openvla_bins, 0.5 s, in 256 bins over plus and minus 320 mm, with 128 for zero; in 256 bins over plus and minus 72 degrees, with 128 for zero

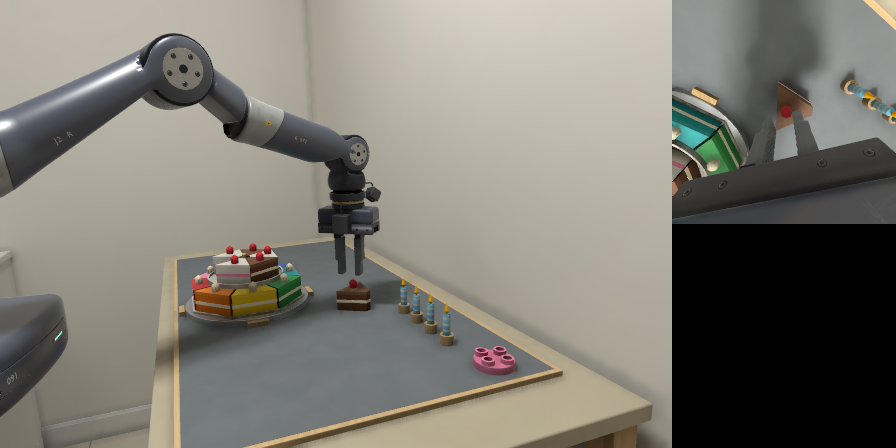R 29 87 921, 4 98 19, 92 3 -39, 25. Base. Camera 348, -5 -98 -19

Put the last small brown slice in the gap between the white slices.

130 137 130 128 128 128 58 128 128 128
